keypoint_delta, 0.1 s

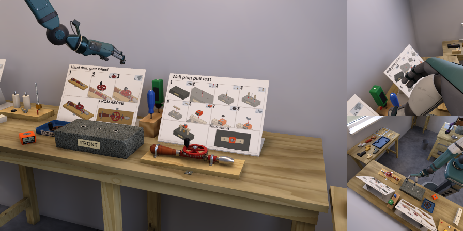R -236 210 1334, 27 58 77, 94 0 -33, 54, tips 15 12 125, 21 81 126, 5 82 125. Base. Camera 557, 0 32 95, 100 0 0

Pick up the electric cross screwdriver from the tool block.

R507505505505500499496500502t500500500i500500500
